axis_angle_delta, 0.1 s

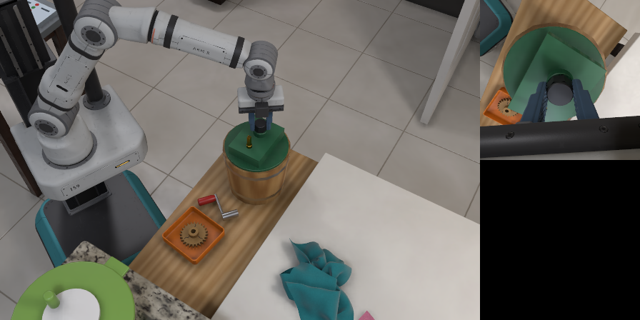R 457 427 241, 0 0 -100, 49 87 0, 30. Camera 1208 -97 1306, -51 31 -80, 55 84 -2

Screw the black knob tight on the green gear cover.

position: 0.0 -0.1 0.0; rotation: -0.07 0.04 -1.00 6.3; gripper: 0.0
